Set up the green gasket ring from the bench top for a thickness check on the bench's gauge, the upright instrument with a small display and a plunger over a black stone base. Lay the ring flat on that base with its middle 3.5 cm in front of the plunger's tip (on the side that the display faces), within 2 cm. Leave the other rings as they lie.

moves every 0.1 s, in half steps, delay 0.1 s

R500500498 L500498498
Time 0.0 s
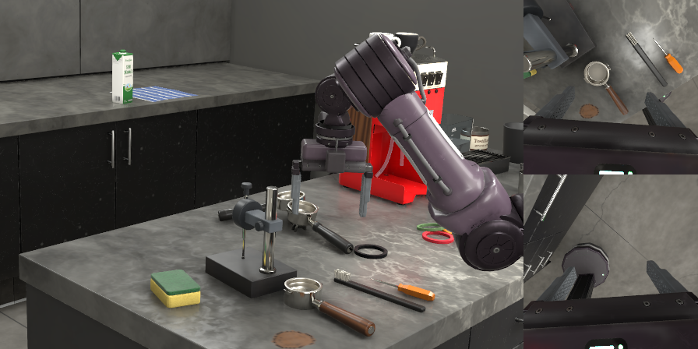C516 R723618649500600500600500504110e743544575 L538623616500600500600500504110e543549540

R502496498 L502494498
R502486498e498488504 L502486498e500486504
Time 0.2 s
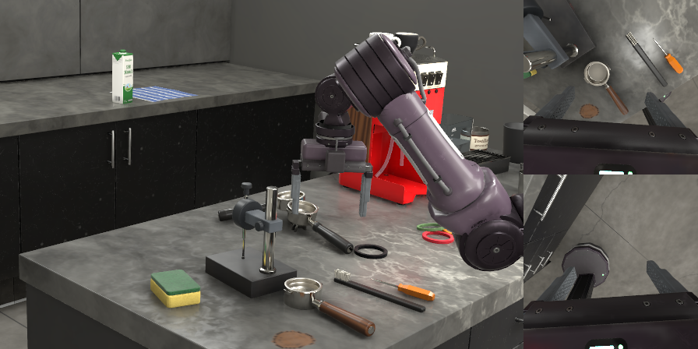C516 R723618649500600500600500504110e743544575 L537623616500600500600500504110e543549540

R502472498e500474504 L500474498e498474504
R500462496e498462504 L500462496e498462504
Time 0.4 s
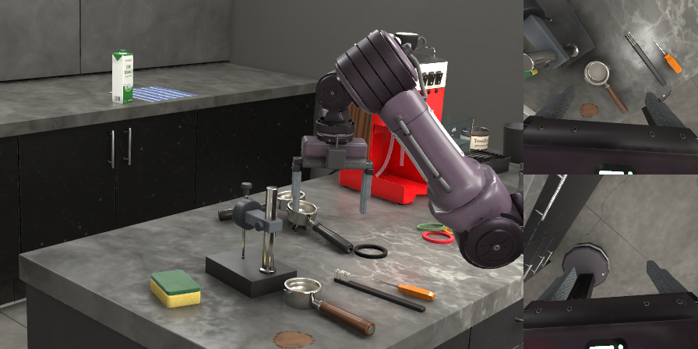C516 R723616650500600500600500504110e743543575 L538621616500600500600500504110e543548540

R500454496e496456502 L502452496e502456504
R500448498e494454502 L502446498e506452504
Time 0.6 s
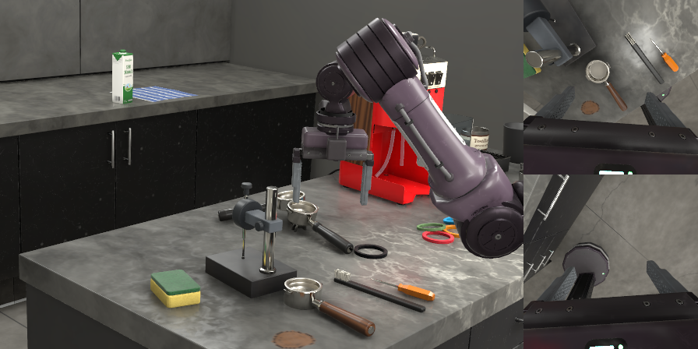C516 R723611649500600500600500504110e743539575 L538616616500600500600500504110e543544540

R502452498e496458504 L500452498e502456504
R502458498e498460504 L500460498e500460504
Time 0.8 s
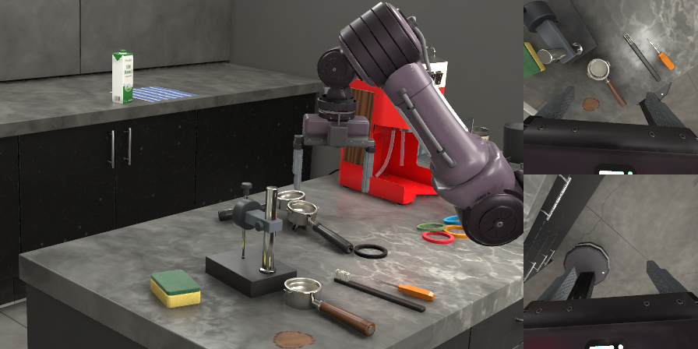C516 R723607649500600500600500504110e742534575 L538612616500600500600500504110e544538540

R500460498e498460504 L500460498e500460504
R500460498e498460504 L502458498e500458504
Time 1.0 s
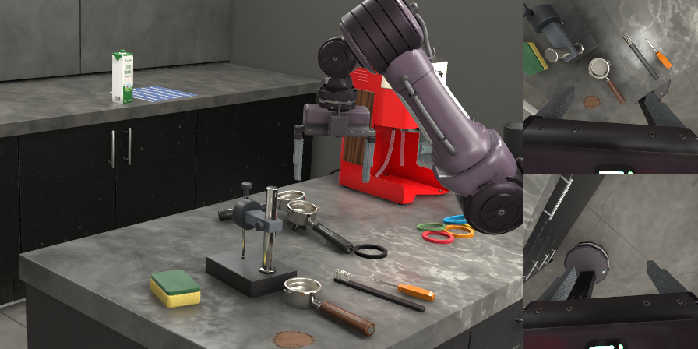C516 R723601650500600500600500504110e742530575 L538606616500600500600500504110e544534540

R502458496e498458504 L502458498e500458504
R502458496e498460502 L502460496e500458504
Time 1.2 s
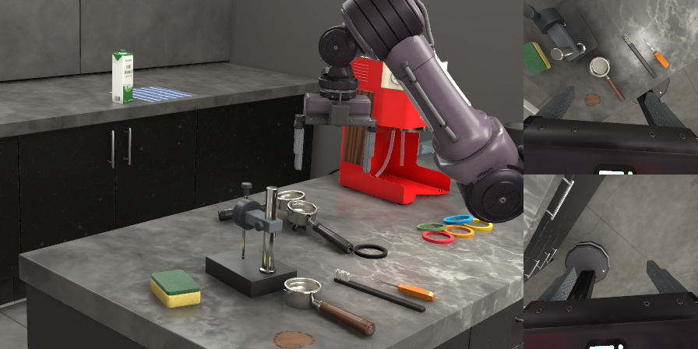C516 R723596650500600500600500504110e742525575 L538602616500600500600500504110e544529540

R500460498e498460504 L500460496e500460504
R500462498e500460504 L500460498e498460504
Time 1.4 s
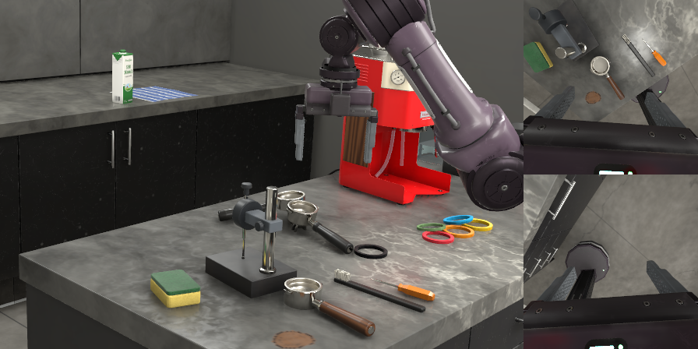C516 R723592649500600500600500504110e742521575 L538597616500600500600500504110e544525540

R502458498e498458504 L500456498e500458504
R502456498e498458504 L502456498e500458504
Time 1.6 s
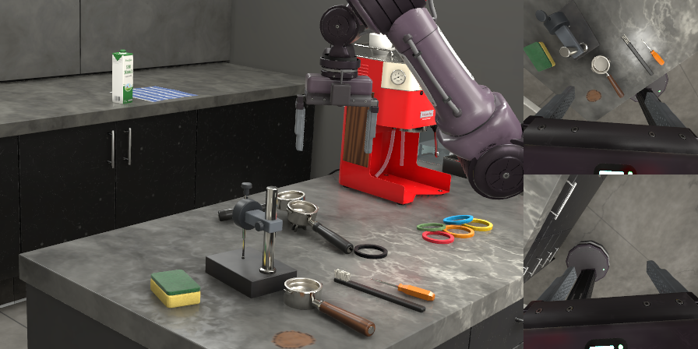C516 R723589650500600500600500504110e742516575 L538594616500600500600500504110e544520540

R500458496e500460504 L502458498e500458504
R500464496e502462504 L502464496e498460504
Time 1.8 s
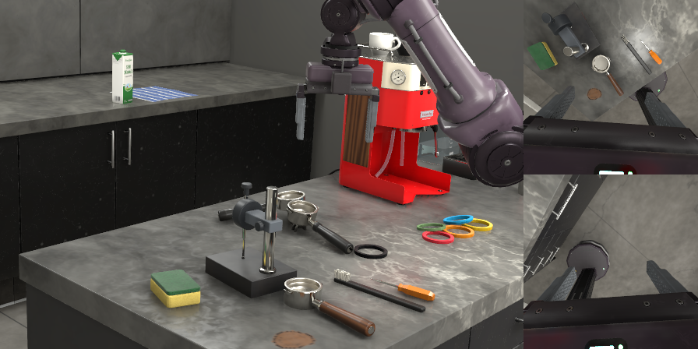C516 R723583650500600500600500504110e742511575 L538588616500600500600500504110e544516540

R502474496e504464506 L500472496e494466504
R502486498e502480506 L500484498e494480506
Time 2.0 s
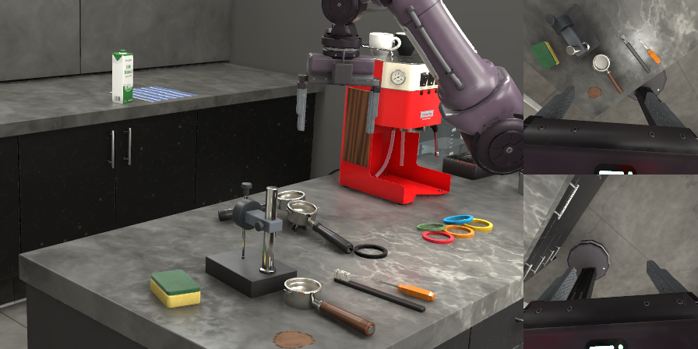C516 R723579649500600500600500504110e742507575 L538584616500600500600500504110e544511540

hold
hold
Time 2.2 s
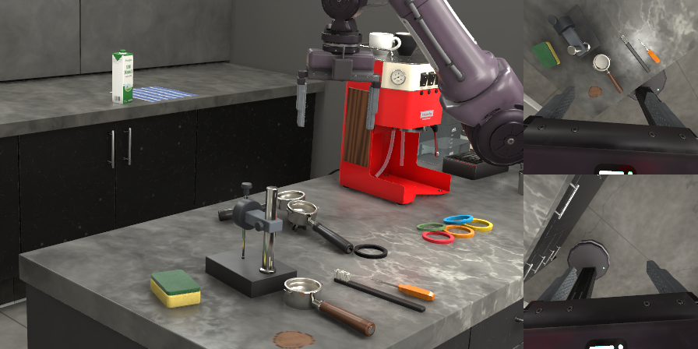C516 R723578649500600500600500504110e743504575 L537583616500600500600500504110e543509540

hold
hold
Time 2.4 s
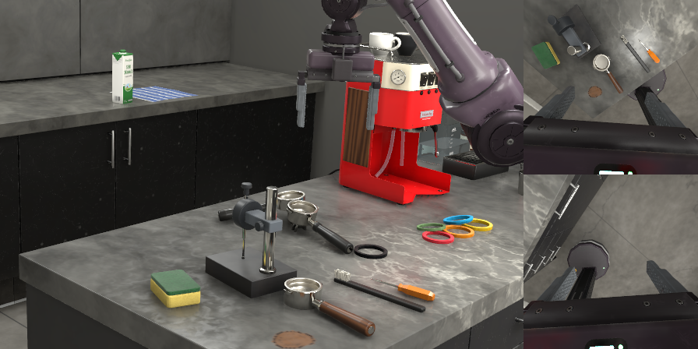C516 R723578650500600500600500504110e743505575 L537584616500600500600500504110e543509540

L504516512508504500460
L505536528516508498460
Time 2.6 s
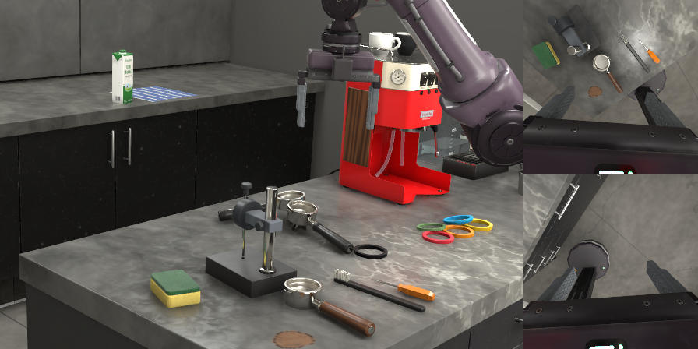C516 R723578650500600500600500504110e743505575 L538584617500600501600500503110e543509540

L505550540524512497460
L505556548530516495500
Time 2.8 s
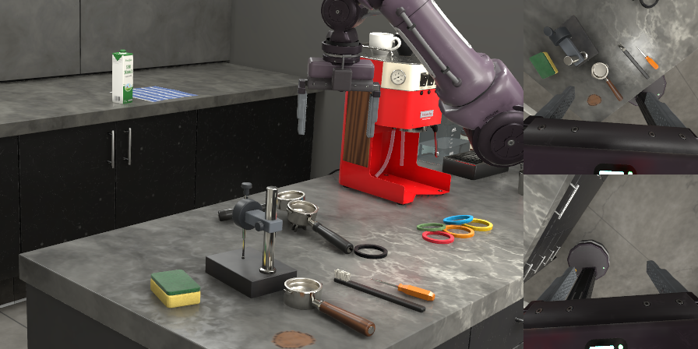C516 R724578649500600500600500504110e743505575 L538589621501600508600499499110e539512539

L507554548532518495460
L509552546532518497460
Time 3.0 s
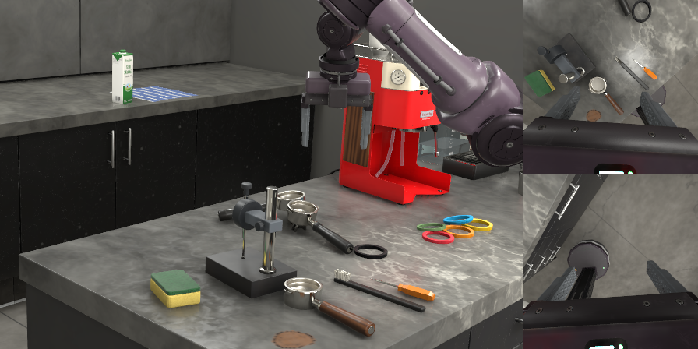C516 R723578650500600500600500504110e743505575 L539595626504598519600497493086e534519538

L509550546532518497460e468552485
L511550546532516497460e474546487
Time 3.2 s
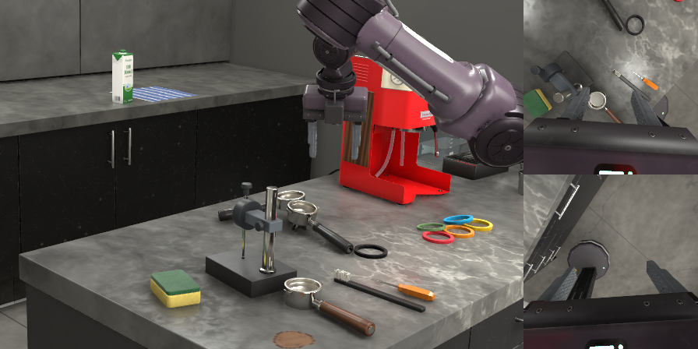C516 R723578650500600500600500504110e743505575 L539601632507595530599497485057e529526536

L511552546534516497472e478546489
L511554546532516497500e482540501
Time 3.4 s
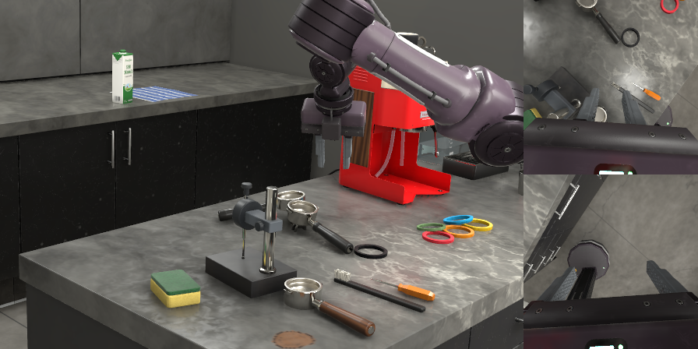C516 R723578649500600500600500504110e743504575 L540606636510592538598498481036e526531535

L507548540526514497500
L505536530518510499500
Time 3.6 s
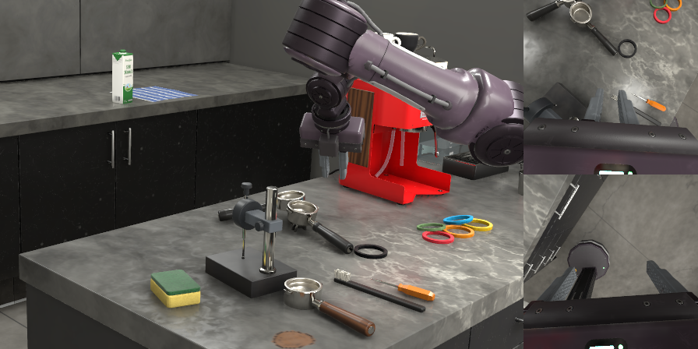C516 R723578649500600500600500504110e743505575 L541612641514587548597499474022e524535534

L504518516510506500500
L502504504504502500500
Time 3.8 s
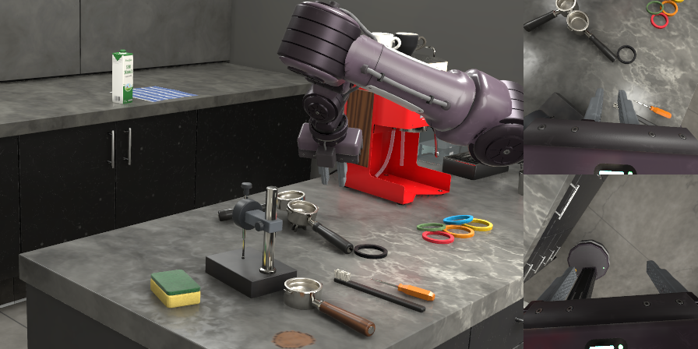C516 R723578650500600500600500504110e743505575 L542617646517583554595500470022e523538535

hold
hold
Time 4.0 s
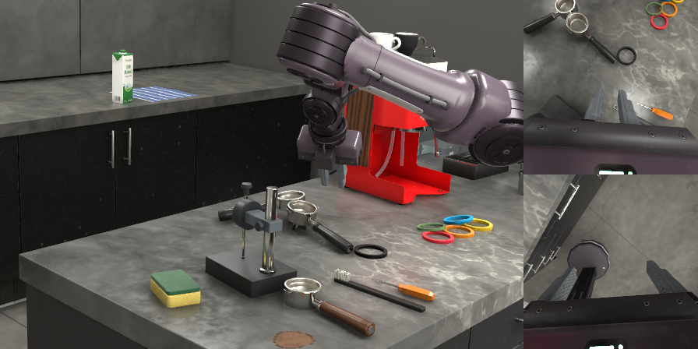C516 R723578650500600500600500504110e743505575 L542617646517582554595500470022e523538536

L502498496
hold
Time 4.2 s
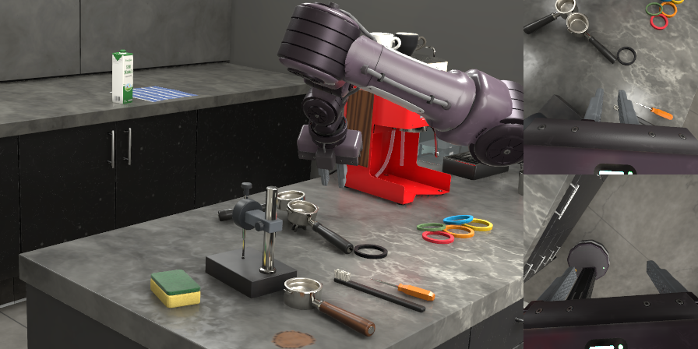C516 R723578649500600500600500504110e743505575 L542617646517582555595500470022e523538535

L502498496
hold
L502496496
